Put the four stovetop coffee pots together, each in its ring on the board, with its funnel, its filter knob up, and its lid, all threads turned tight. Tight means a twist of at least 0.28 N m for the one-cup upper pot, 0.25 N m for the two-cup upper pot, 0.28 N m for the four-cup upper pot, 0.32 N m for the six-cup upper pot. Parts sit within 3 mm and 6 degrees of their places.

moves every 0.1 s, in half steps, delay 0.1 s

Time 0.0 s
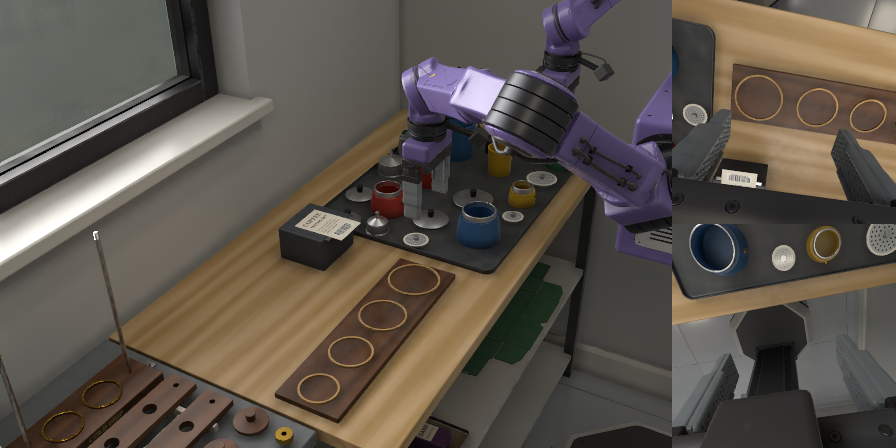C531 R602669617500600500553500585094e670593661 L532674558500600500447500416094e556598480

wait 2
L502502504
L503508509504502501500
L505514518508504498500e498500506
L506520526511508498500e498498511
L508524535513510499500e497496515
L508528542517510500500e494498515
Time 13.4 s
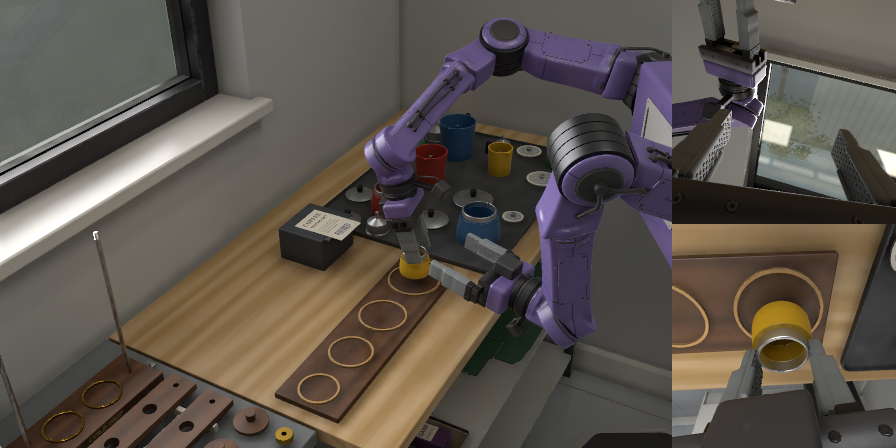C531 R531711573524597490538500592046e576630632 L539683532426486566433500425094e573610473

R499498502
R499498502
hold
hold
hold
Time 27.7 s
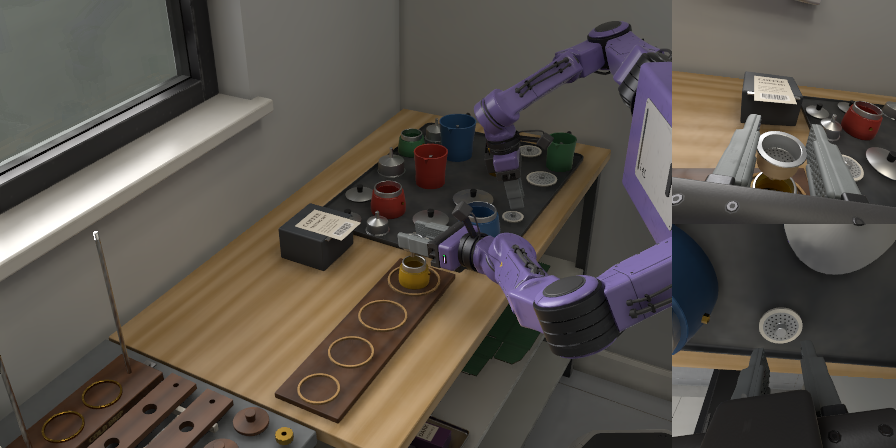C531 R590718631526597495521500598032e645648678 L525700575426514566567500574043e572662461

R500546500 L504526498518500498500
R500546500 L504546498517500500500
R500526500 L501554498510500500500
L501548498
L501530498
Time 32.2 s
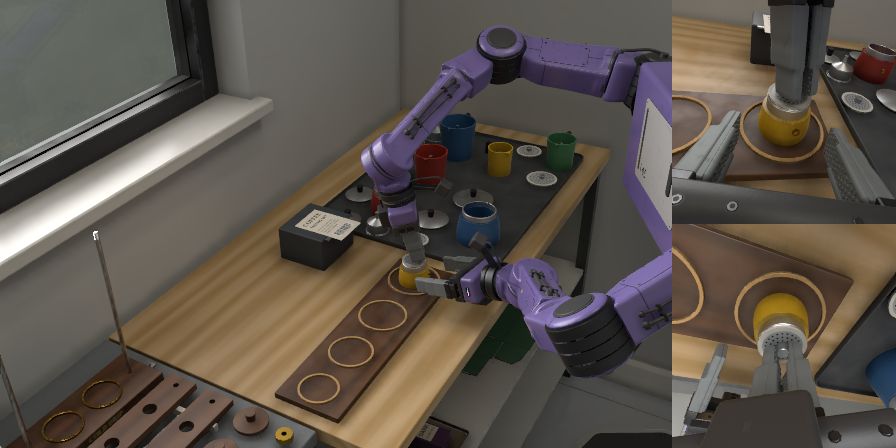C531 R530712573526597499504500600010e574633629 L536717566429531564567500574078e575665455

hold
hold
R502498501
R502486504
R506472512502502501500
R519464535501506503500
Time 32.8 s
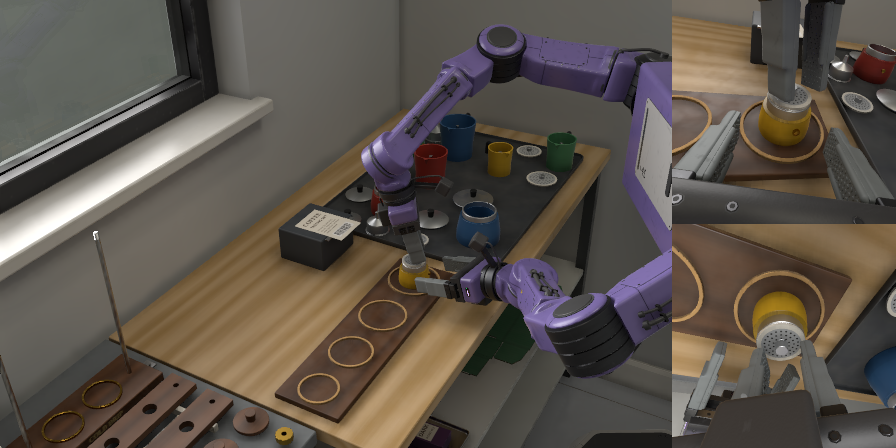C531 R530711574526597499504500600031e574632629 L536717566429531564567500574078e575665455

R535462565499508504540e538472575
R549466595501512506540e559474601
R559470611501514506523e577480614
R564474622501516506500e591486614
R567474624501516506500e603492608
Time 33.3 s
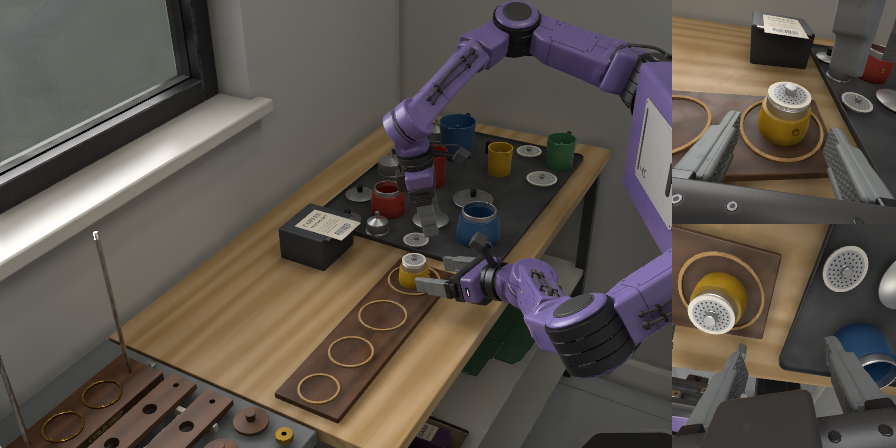C531 R540703592521598497513500599075e584626646 L536717566429531564567500574078e575665455

R567476624503518507500e615506601 L500500500
R567478624503518507500e622520591
R567482624503516507500e630532580
R566484626503516507500e631550567
R567490624504516505500
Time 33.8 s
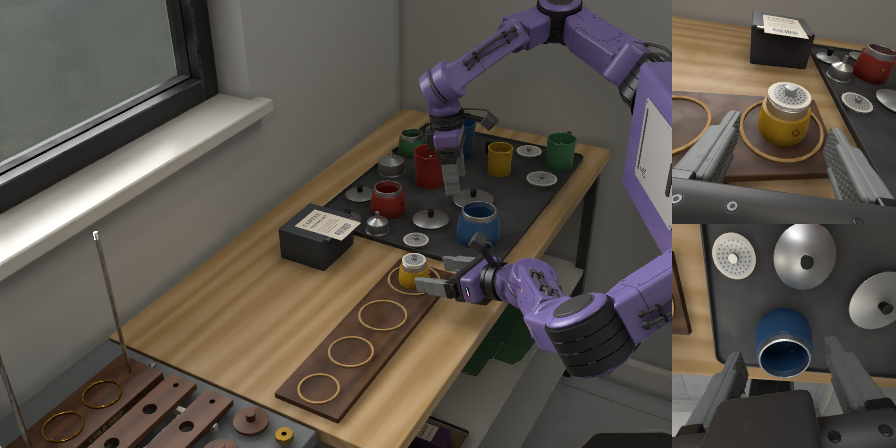C531 R557698624513599495527501596075e618631673 L536717566429531564567500574078e575665455

R568496627505518506500
R568504627505516506500
R568508627504516505500
R567514629504516505500
R567518629507518505500
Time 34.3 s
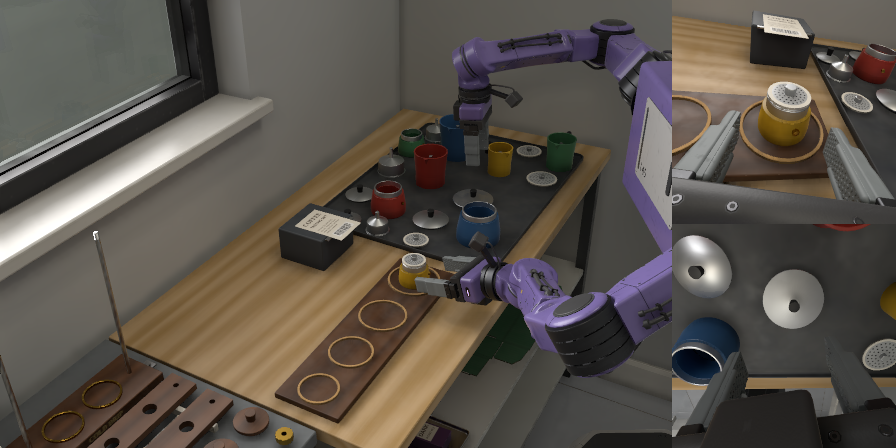C531 R571698650507600495539502592075e644647678 L536717566429531564567500574078e575665455

R568524627507518505500
R566530626507516505500
R566536626505516506500e572564460
R562536618507516505500e553558461
R544526581
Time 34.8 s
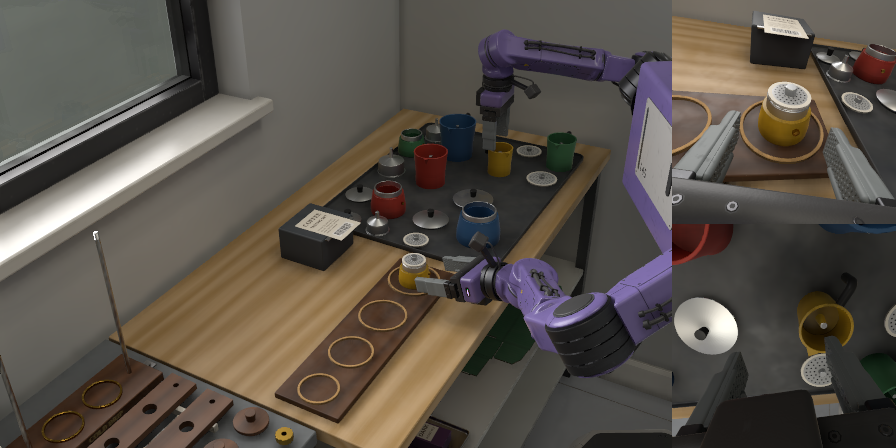C531 R586704679501600498550501586075e666663671 L536717566429531564567500574078e575665455

R522512539
hold
R502500501
hold
hold
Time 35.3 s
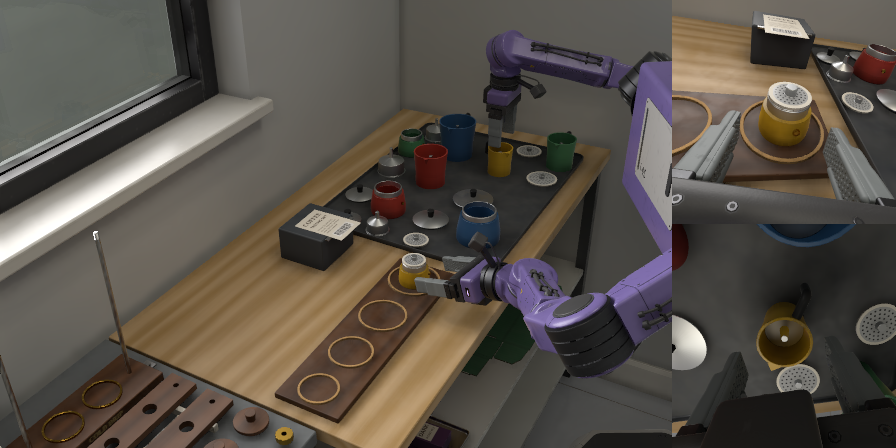C531 R590706686500600500553500585075e670668667 L536717566429531564567500574078e575665455

hold
R500518500
R500536500
R500550500
R499550502
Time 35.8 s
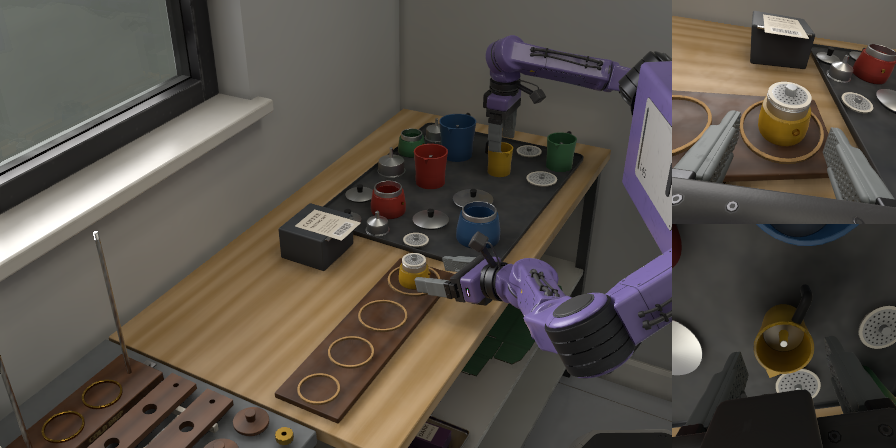C531 R590711686501600500553500585075e670669667 L536717566429531564567500574078e575665455

R500536500e502522489
R500520500
hold
R500502500500500500460
R500500500500500500460
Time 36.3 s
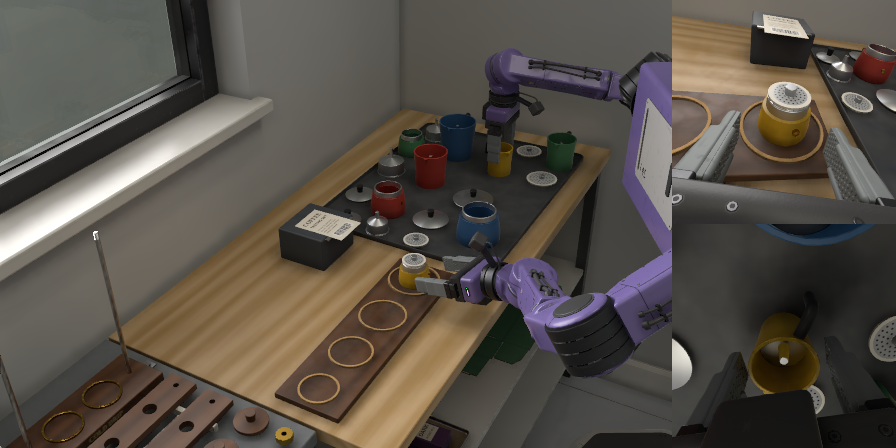C531 R590717686501600500553500585058e670673665 L536717566429531564567500574078e575665455

R502500501500500500460
R500500500500500500490
R500498500500500500490
R498486496500498500490
R495472489500490500500
R484462470500470500500
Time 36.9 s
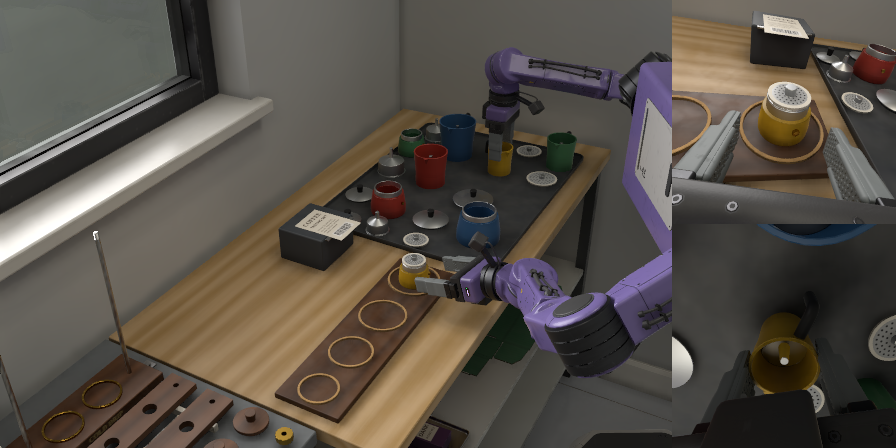C531 R589715686501600500552500586058e670671666 L536717566429531564567500574078e575665455

R471460446500448500500e481488514
R459462426500426500500e471490517
R451464413500412500500e461486522
R448466406500404500500e453478526
R449466404499402502500e443472526
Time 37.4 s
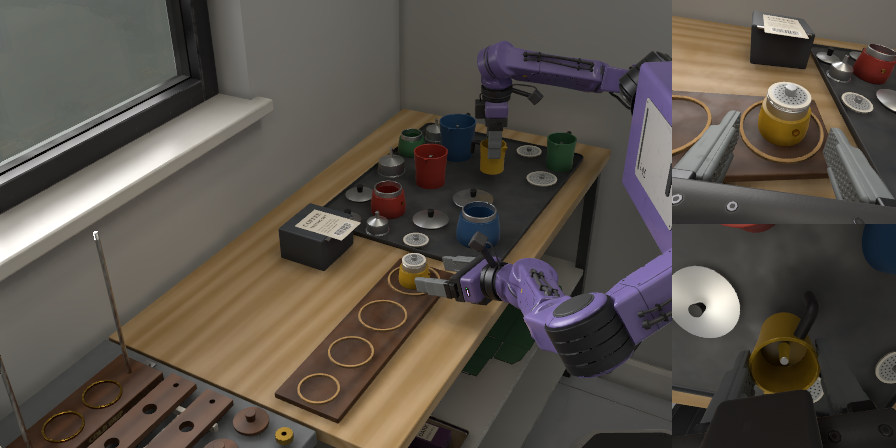C531 R580707669501600501496499600058e662668670 L536717566429531564567500574078e575665455

R449466404497402501500e437464527
R449466404497402501500e432452528
R448466403500402500500e425438528
R448466403499402502500
R448466403499402502500
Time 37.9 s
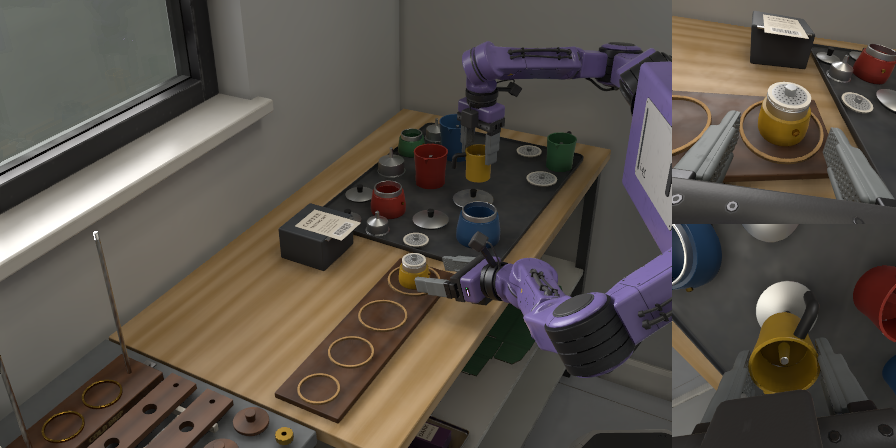C531 R570700649501600501431500572058e650659676 L536717566429531564567500574078e575665455

R448470403499402502500
R447476405499402502500
R447480405499402502500e402376469
R446486402497402501500
R447490400497402501500
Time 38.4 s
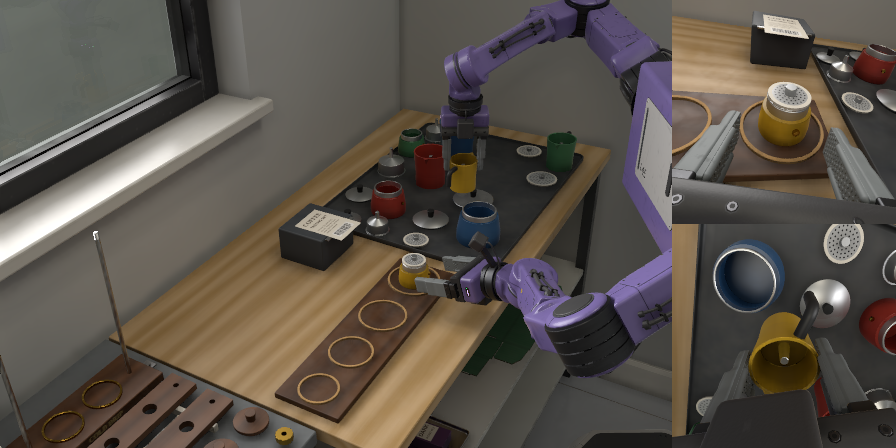C531 R558694627501600501400501502058e627628675 L536717566429531564567500574078e575665455

R446492402496402502500
R446494402496402502500
R446496402496402502500e413486443
R446500402499402502500e414496438
R446502402499402502500e420508440
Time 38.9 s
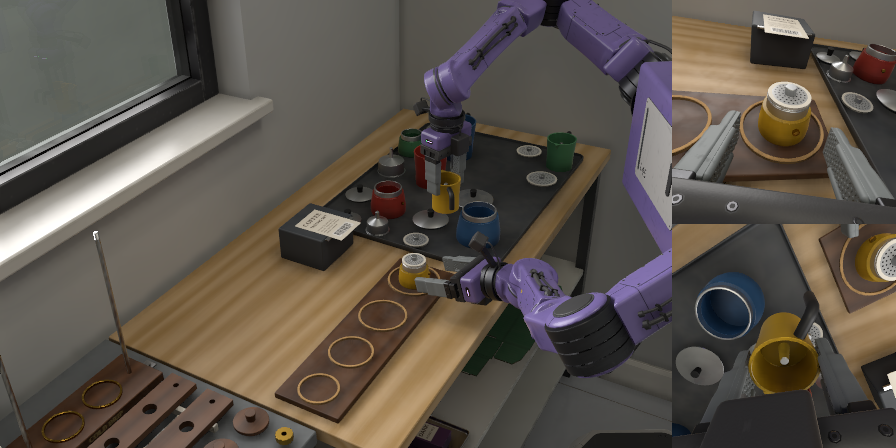C531 R545693605501600501429501430058e605616662 L536717566429531564567500574078e575665455

R446504402499402502500
R446506402496402502500
R446508402496404502500
R449514409497408501500
R455520418499418502500e447538436
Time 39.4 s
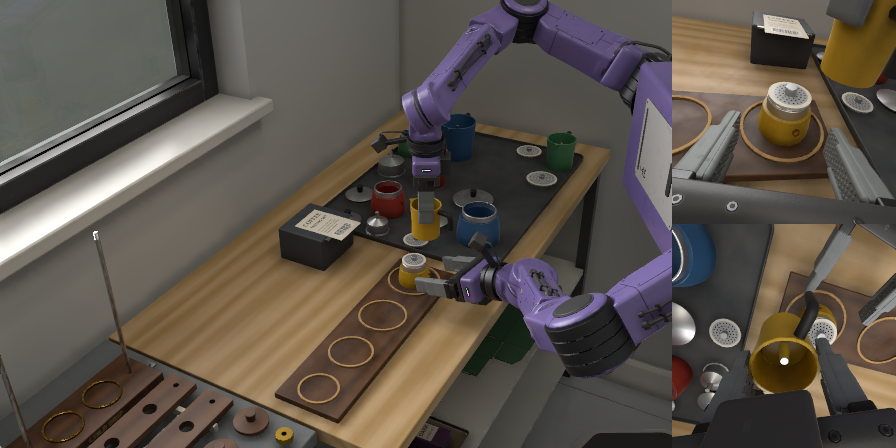C531 R533695582501600501500501400058e587619646 L536717566429531564567500574078e575665455

R471516446499446502500
R485508475
hold
hold
hold
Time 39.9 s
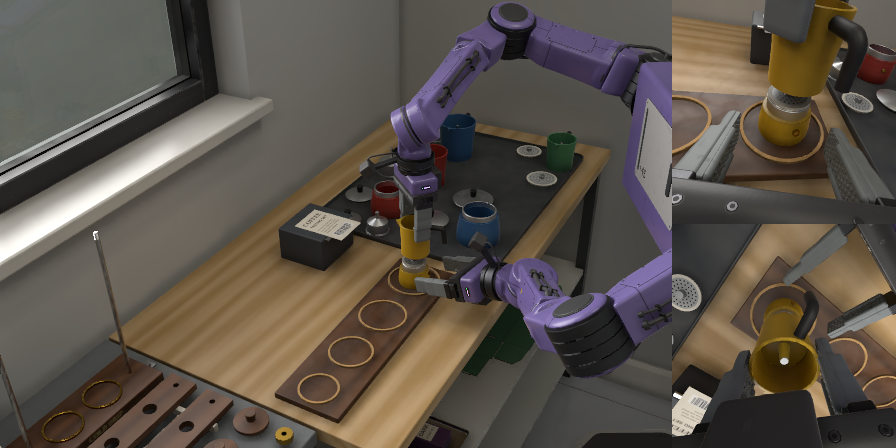C531 R529698574500600500530500405058e579624637 L536717566429531564567500574078e575665455

R498516499499500502500 L484508516
R496530499 L470514530
R497538501 L459518542
R499534502 L458518539
R500524500 L468514529
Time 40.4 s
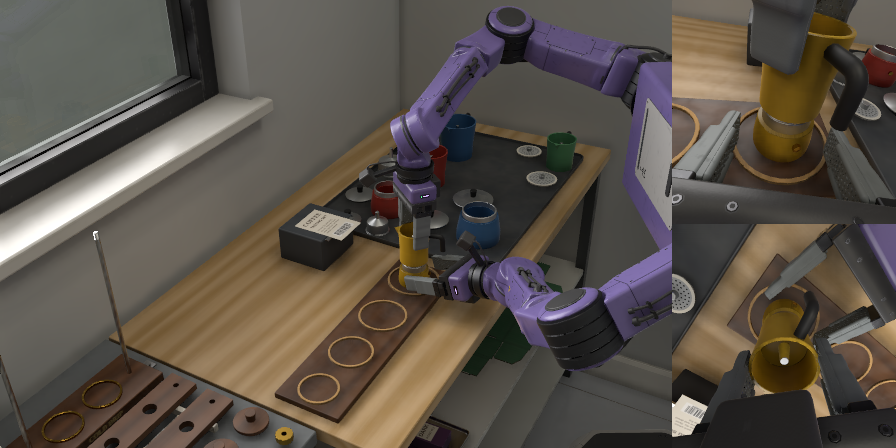C531 R528703574499600500530500405058e579626637 L530720572429531564567500574078e573667460

R503520499 L483508515
R501518498501500498500 L492504504
L497502501500500500460
L497500501500500500460
L499500502500500500460
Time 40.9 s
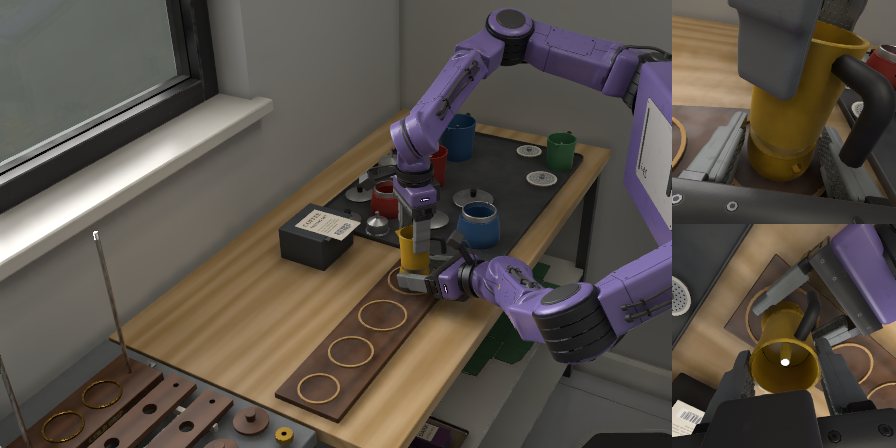C531 R528704573500600499530499405058e579627637 L527721574429530564567500574060e573668464

L499500502500500500490
R501500498498508499500 L500498500501500498490
R501500498498546499500 L500498500501500498490
R501500498498588499500e501480491
R502500497500616500500
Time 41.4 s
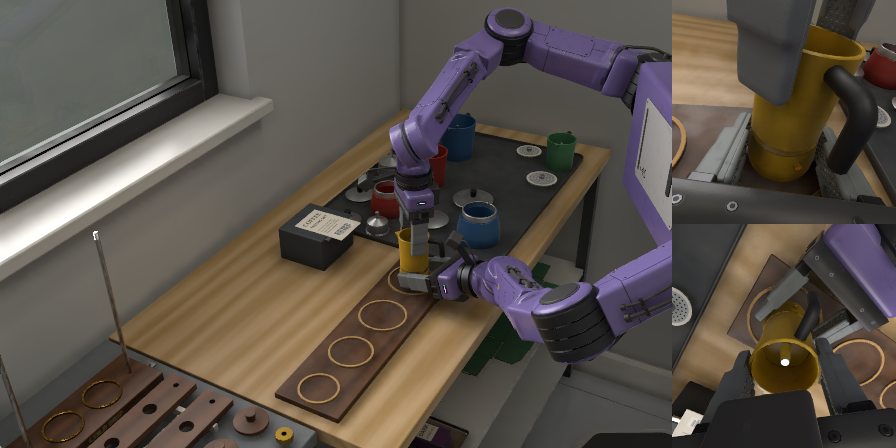C531 R528706574500600501505501400058e578625635 L527722575429531563567500574060e572668464

R502500497499626502500e502470487
R499500497499628502500
R499502497499628502500
R498502499499628502500e503466478
R498500499499628502500
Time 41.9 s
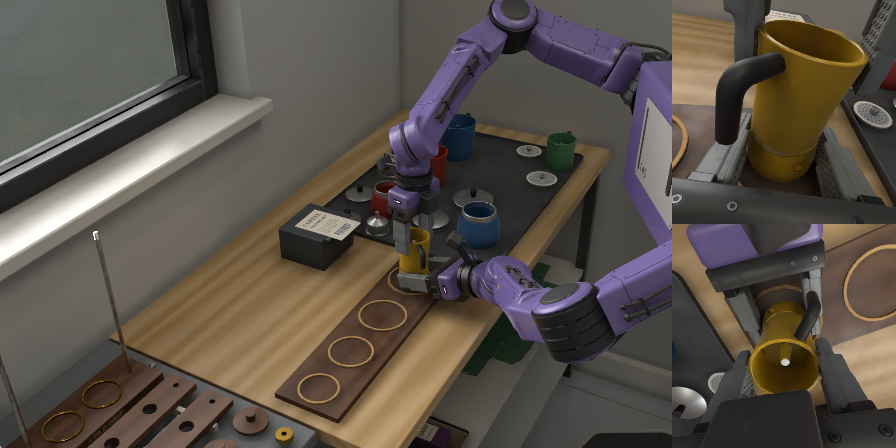C531 R528706574501600501424501435058e579619632 L527722574429531563567500575060e572667464

R498500499499628502500
R497502501501628503500e507462468
R497502501501628503500
R497502501501628503500
R496502502501628503500e508464460
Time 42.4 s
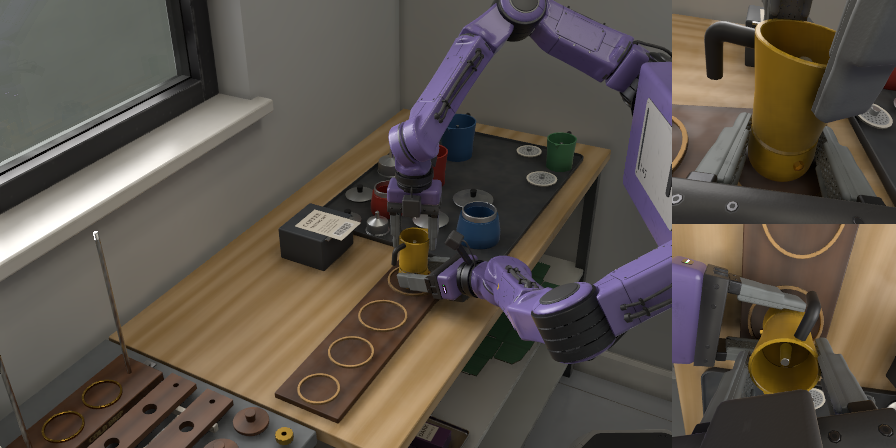C531 R529706573501600500405501532058e580610625 L527722574429531563567500575060e572668465

R496502502501628503500
R497502505503628502500
R497502505503628502500e511468449
R498502503503628502500
R499502504503628502500
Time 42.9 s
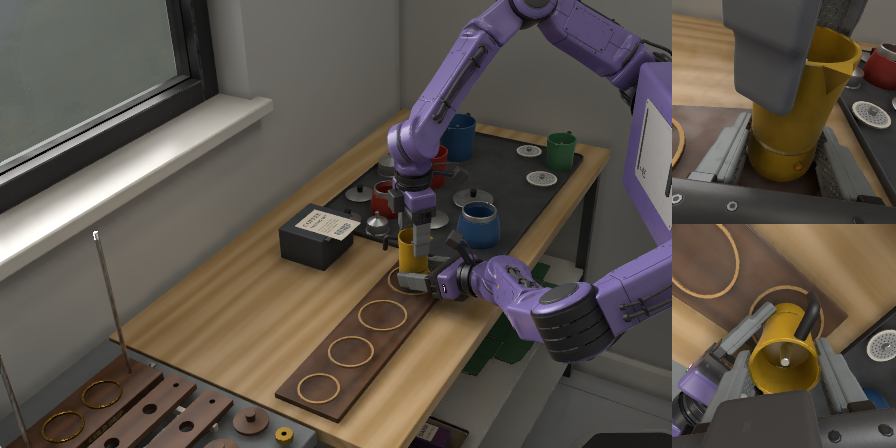C531 R528706573501600499479501598058e582602615 L527722575429531564567500574060e572668465

R499500504503626499500
R499500504503626499500e513480443
R501500503503628499500
R501500503503628499500 L499498497
R502500501503628499500
